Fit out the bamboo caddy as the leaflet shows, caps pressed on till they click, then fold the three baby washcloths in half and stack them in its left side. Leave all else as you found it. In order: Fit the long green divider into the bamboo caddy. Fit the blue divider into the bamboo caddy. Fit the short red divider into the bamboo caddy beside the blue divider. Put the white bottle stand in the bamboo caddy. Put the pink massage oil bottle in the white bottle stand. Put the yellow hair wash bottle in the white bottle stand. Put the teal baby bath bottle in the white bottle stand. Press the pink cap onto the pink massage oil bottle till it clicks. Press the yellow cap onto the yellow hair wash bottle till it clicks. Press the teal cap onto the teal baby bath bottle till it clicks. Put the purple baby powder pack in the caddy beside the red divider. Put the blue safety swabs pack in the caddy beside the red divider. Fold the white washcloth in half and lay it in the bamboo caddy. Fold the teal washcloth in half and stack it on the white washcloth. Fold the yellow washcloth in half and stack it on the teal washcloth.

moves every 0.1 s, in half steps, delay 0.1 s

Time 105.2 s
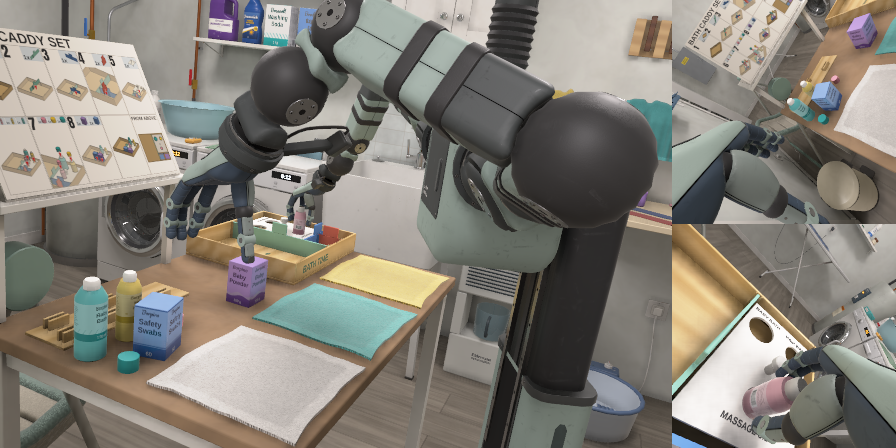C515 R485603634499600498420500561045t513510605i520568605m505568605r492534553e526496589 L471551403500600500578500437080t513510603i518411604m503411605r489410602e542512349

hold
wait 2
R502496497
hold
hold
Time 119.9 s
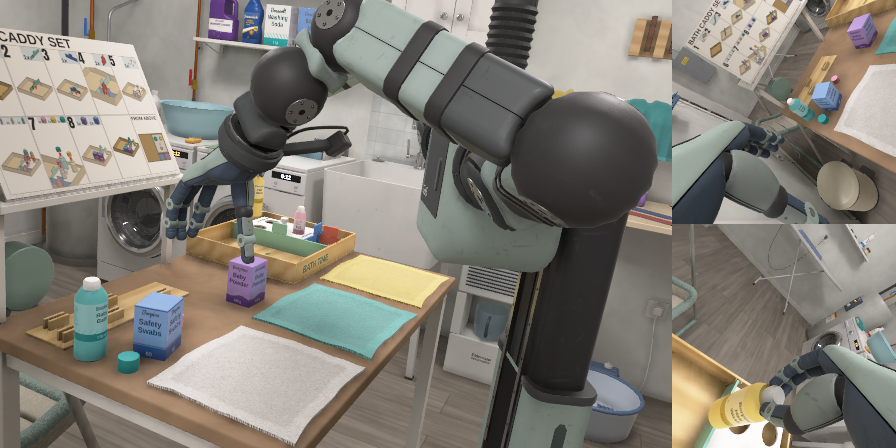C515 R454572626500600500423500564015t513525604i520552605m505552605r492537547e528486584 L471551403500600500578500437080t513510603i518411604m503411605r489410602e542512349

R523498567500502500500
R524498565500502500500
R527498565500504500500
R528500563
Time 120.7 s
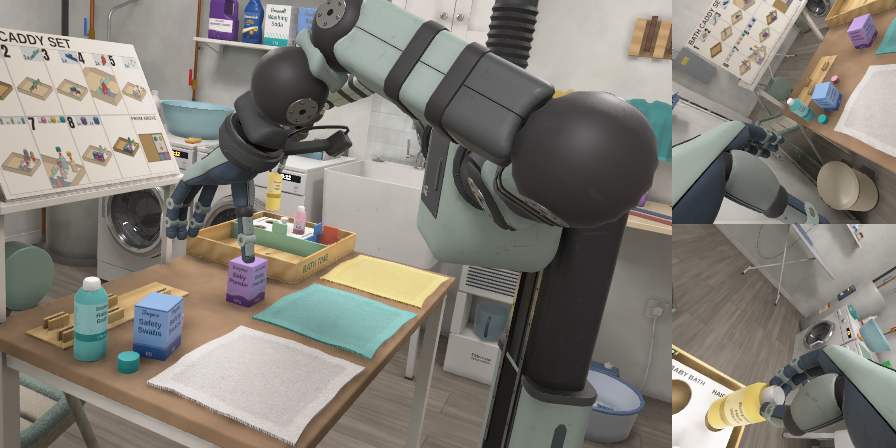C515 R463574654500600500425500566015t513525604i520552605m505552605r492537547e529498591 L471551403500600500578500437080t513510603i518411604m503411605r489410602e542512349

R504524500
R502522497500500500500
R502516497
R504512498t501518494
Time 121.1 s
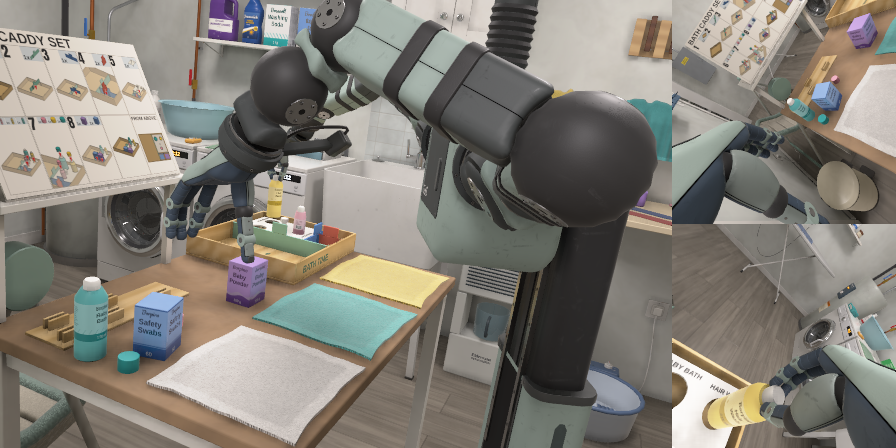C515 R464580655500600500425500567015t513525604i520552605m505552605r492537547e528502592 L471551403500600500578500437080t513510603i518411604m503411605r489410602e542512349

hold
R502500497
hold
hold
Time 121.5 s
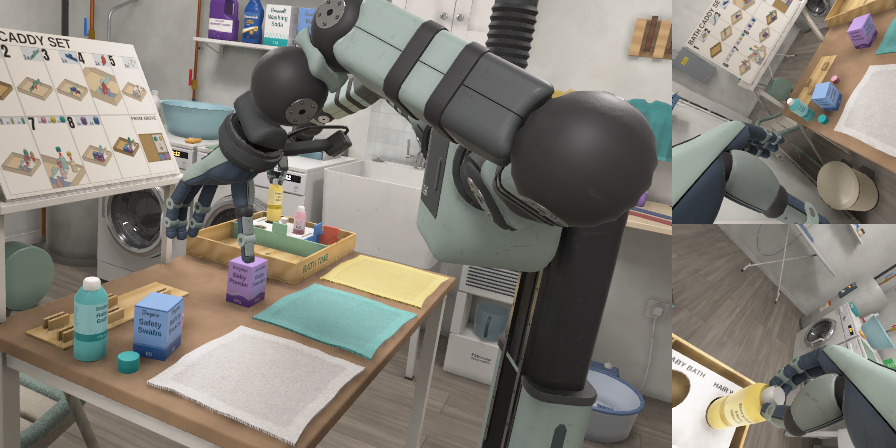C515 R464582655500600500426500567015t512525604i520552605m505552605r492537547e528503593 L471551403500600500578500437080t513510603i518411604m503411605r489410602e542512349

hold
hold
R502496497
R501494494
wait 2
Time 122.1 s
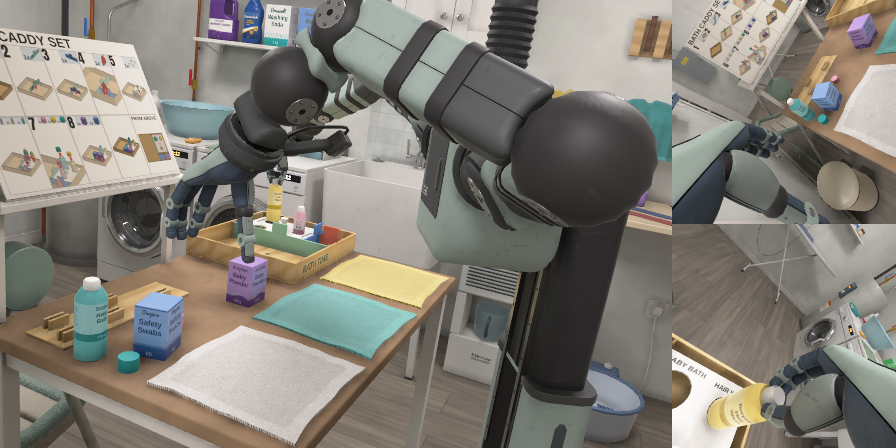C515 R464582655500600500425500567015t512525604i519552605m505552605r492537547e528503592 L471551403500600500578500437080t513510603i518411604m503411605r489410602e542512349

hold
R504498498
R504498498502500501500
R504500498503500502500
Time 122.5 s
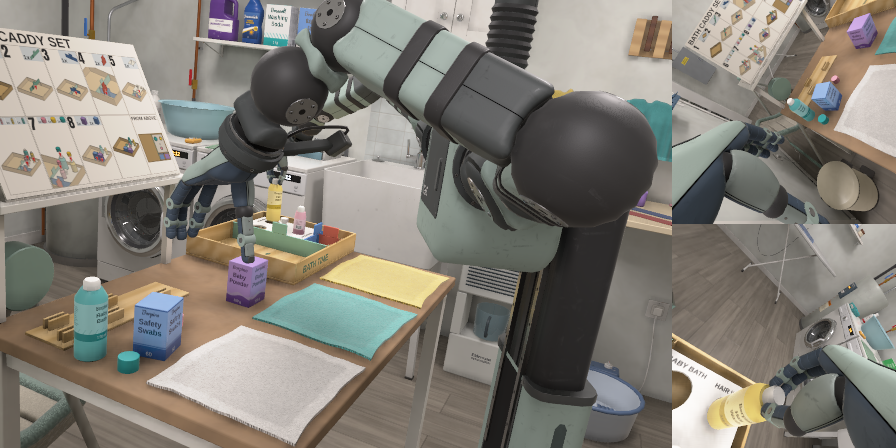C515 R464582655500600500425500567015t512525604i519552605m505552605r492537547e528502592 L471551403500600500578500437080t513510603i518411604m503411605r489410602e542512349

R503500495504500500500
R503500495504500500500
R503500495506500501500
hold
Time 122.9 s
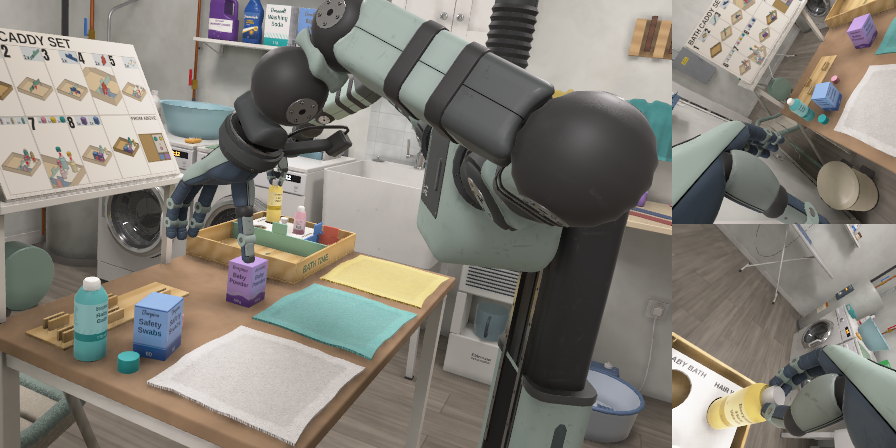C515 R464583654500600503425498567015t512525604i519552605m505552605r492537547e528502592 L471551403500600500578500437080t513510603i518411604m503411605r489410602e542512349

R502500497503500502500
R502500497503500502500
hold
hold
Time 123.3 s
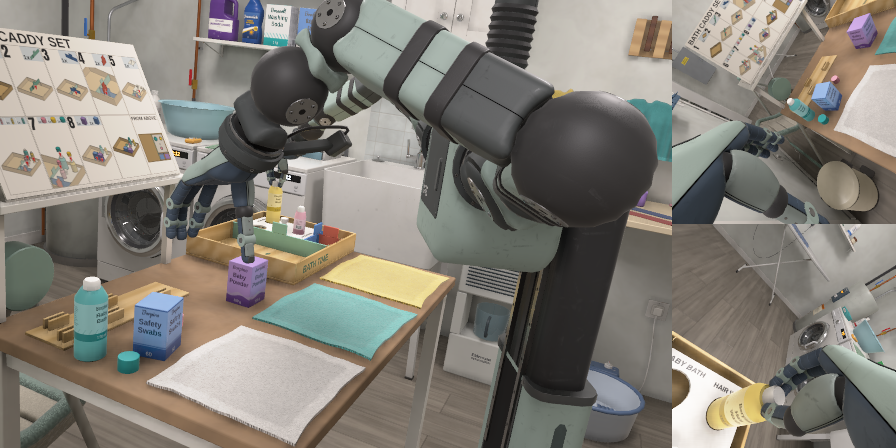C515 R464584654499600506426495567015t512525604i519552605m505552605r492537547e529501592 L471551403500600500578500437080t513510603i518411604m503411605r489410602e542512349

hold
R504498498502500501500
Rt504518494
R502500497
hold
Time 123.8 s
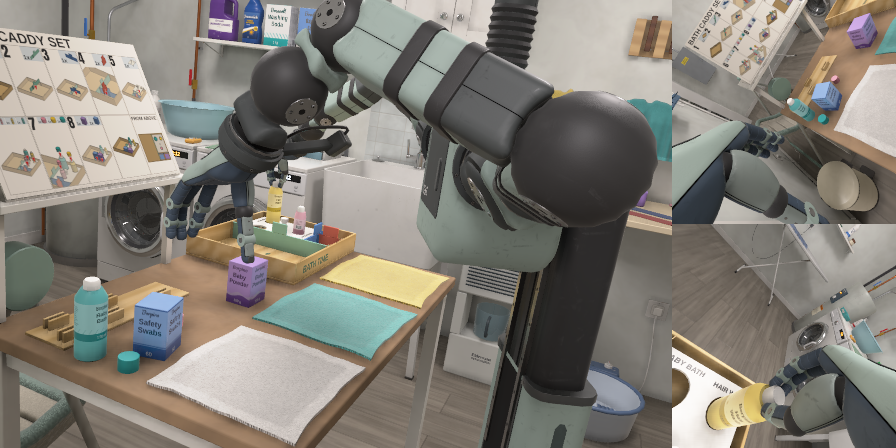C515 R464584654498600507426494567015t512525604i520552605m505552605r492537547e529501592 L471551403500600500578500437080t513510603i518411604m503411605r489410602e542512349

R501502498501500498500
R501506498
R504508498
R504508498
